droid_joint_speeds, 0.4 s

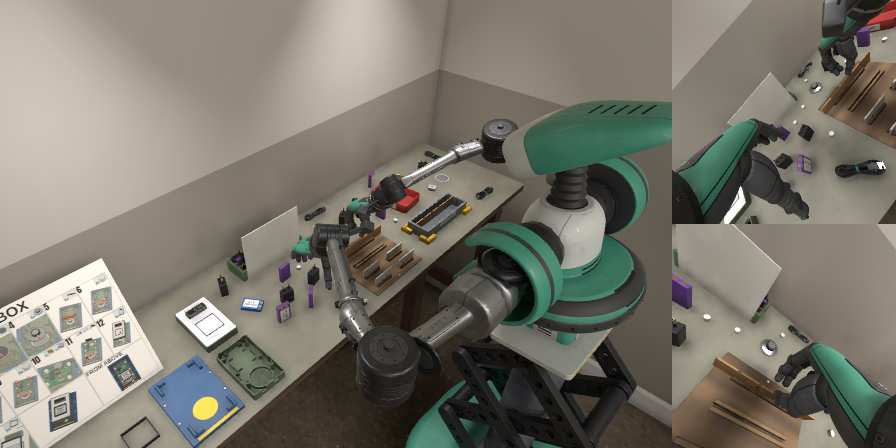R joints 102 9 -105 85 -124 68 -96, 560 87 76, 0 0 -100, 100 7 0, 10, tips 15 34 124, 23 59 125, 6 60 125, -10 40 66, -22 39 60. L joints 104 93 -95 125 77 -55 21, 459 329 144, 0 1 -100, -97 25 0, 96, tips 15 12 123, 21 -106 124, 4 -106 125, -13 -107 122, -28 -104 102. Torso joints 223. Base. Camera -204 863 964, 58 -52 -62, -67 -74 0

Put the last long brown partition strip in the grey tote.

[-0.03, -0.01, -0.03, -0.01, -0.04, -0.02, 0.03, 0.89, 0.000, 0.000, 0.000, 0.000, 0.000, 0.000, 0.000, 0.000, 0.000, 0.000, 0.000, 0.000, 0.000, 0.000, 0.000, 0.00, 0.00, 0.00, 0.00, 0.00, 0.00, 0.00, 0.00, 0.000, 0.000, 0.000, 0.000, 0.000, 0.000, 0.000, 0.000, 0.000, 0.000, 0.000, 0.000, 0.000, 0.000, 0.000, 0.000, 0.000, 0.000, 0.000]
